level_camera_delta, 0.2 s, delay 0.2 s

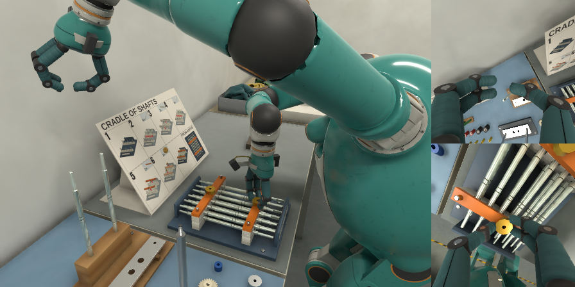R 118 470 626, -1 100 1, -24 -1 97, 21, tips 0 -20 146, 12 18 146, -12 19 146. L -282 144 532, -50 86 10, 71 35 61, 19, tips 0 18 129, 12 -17 131, -12 -17 130. Base. Camera 554, 0 43 90, 100 -1 0

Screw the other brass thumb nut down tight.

R501495501500420499511t500493500i500507500m500507500 L500500500500500500501t500500500i500500500m500500500 B500500500
